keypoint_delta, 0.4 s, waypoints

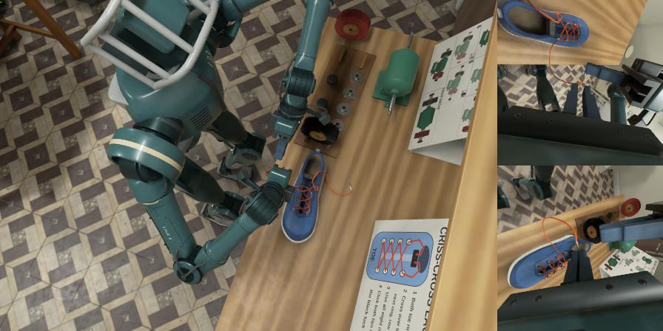R 2 1029 323, 27 74 61, 29 -67 68, 2. L -10 999 375, -26 79 -55, -29 -61 -74, 10. Base. Camera 1252, -9 94 32, 100 10 0

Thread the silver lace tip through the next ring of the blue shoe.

R501507502501497504499503498 L495515490500499500500499500 B499500500
